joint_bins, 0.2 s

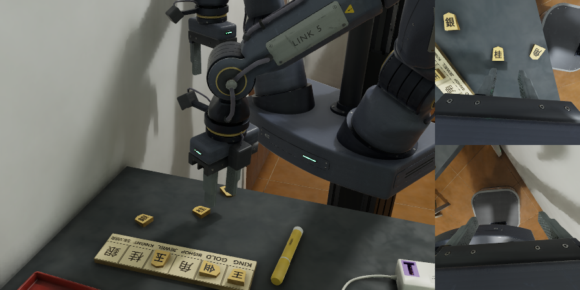R joints -28 3 0 124 -20 64 38, 299 -135 152, 0 0 -100, 0 -100 0, 110. L joints 3 38 22 100 -35 53 -47, 468 111 49, 1 -10 -100, -100 -9 0, 39. Torso joints 442. Camera 834 583 469, -53 -70 -48, -79 61 -1

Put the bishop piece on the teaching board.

128 128 128 128 128 128 128 255 114 128 131 140 120 129 130 90 128
